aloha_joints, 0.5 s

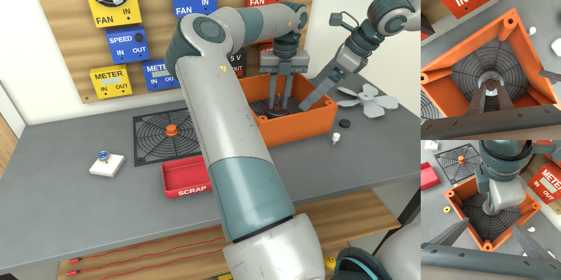R joints 121 37 -101 113 -78 63 -151, 596 -69 116, 32 35 -88, 74 -68 0, 127. L joints 117 9 -112 75 -59 82 -141, 656 -2 57, 0 0 -100, -34 -94 0, 29. Torso joints 467. Base. Camera 3 355 546, 74 -15 -66, -24 -97 -5
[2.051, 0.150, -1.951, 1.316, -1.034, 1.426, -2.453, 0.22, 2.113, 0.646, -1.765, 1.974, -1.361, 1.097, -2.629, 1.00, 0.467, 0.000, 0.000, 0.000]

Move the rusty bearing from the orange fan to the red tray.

[2.054, 0.146, -1.947, 1.299, -1.027, 1.441, -2.463, 0.00, 2.086, 0.644, -1.774, 1.978, -1.382, 1.081, -2.633, 1.00, 0.466, 0.000, 0.000, 0.000]
